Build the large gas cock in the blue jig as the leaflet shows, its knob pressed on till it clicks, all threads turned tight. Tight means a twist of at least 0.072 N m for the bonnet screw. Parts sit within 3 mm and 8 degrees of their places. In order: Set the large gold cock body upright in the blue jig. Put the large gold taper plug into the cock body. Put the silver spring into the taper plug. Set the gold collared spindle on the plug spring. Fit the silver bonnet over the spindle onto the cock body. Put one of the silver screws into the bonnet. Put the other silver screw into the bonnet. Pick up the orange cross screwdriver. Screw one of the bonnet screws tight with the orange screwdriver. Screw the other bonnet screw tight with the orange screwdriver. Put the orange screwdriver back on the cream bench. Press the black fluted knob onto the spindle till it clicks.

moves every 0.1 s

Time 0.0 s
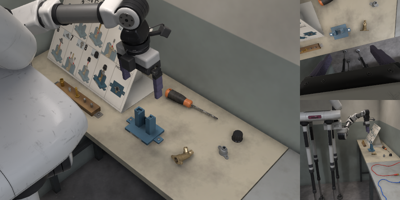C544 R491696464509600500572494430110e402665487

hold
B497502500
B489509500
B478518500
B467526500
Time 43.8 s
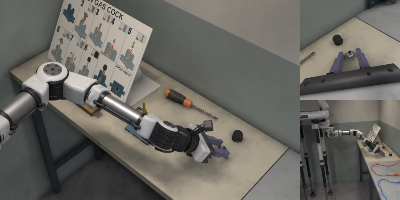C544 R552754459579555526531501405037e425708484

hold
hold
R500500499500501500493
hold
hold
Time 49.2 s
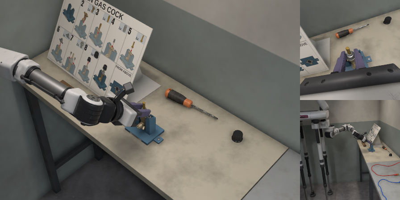C544 R492735483562556556567501425023e376694494

hold
hold
hold
hold
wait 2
R495494496
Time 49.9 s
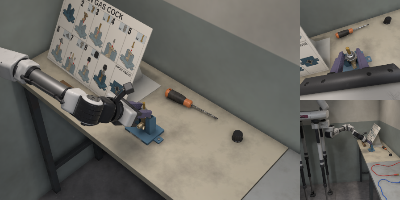C544 R491735482562556556567501425034e376694494

R489487491499499500493
R483477490495497500500e486484498
R478469494489494500500
R473461506479487501500
R469458516470480502500
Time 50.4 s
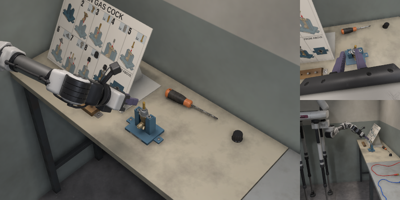C544 R480720481554567550576486437027e368687492

R463461525466474503493
R458470531466472504500
R454489536468469506496
R453509537470467508500e482506496
R457529534472466510500e489509498
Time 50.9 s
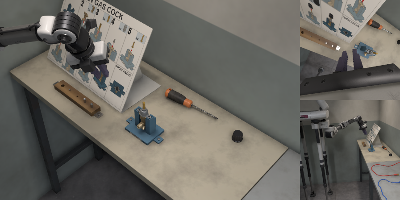C544 R458714498526593525596473498016e357687489

R462542529475466512500e495511500
R470551521479468513500e501514502
R478552514484473513500e504515503
R488544506491482509500e506514503
R495531502496491505500e504511502
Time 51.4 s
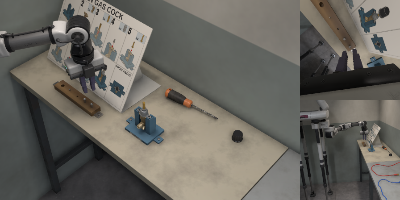C544 R446738505501600502588498547016e357694490

R499518500
R500508500500499501500
hold
R500500500500500500500
hold
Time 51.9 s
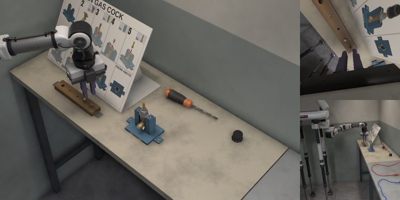C544 R446741506500600501588500548016e357696490

hold
R500508500
R500516499
R501519499
R501518499
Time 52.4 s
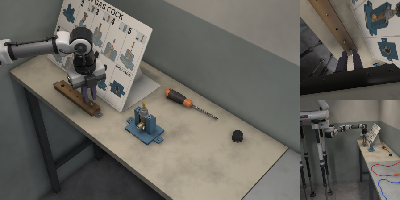C544 R446747505500600501588499548016e357700490

R500514500
R499511500
R500506500
hold
hold
R500499500500500499496
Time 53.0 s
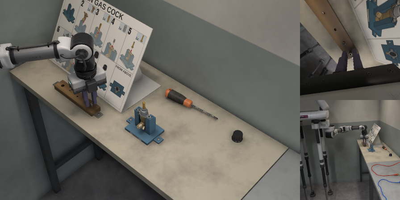C544 R446751505500600501588499548016e357702490

hold
R500500500500500500500
hold
hold
R499500500500500500497
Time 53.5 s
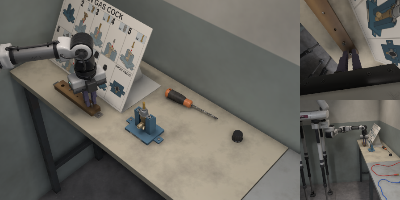C544 R446751505500600501588499548012e357702490

hold
R500500500500500500497
hold
hold
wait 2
R500494500e499494500
